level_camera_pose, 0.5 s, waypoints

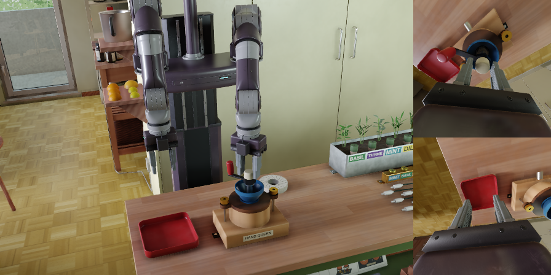R -163 589 1097, 0 100 0, 97 0 26, 50. L 97 598 1059, 0 100 1, 84 0 -54, 41. Base. Camera 807, -2 41 91, 100 5 0
R459647524500600500597500526050 L524649515500600501584500446041 B500500500

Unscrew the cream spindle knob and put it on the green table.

R459647524500600500597500525050 L524649515501600501494501400041 B500501500
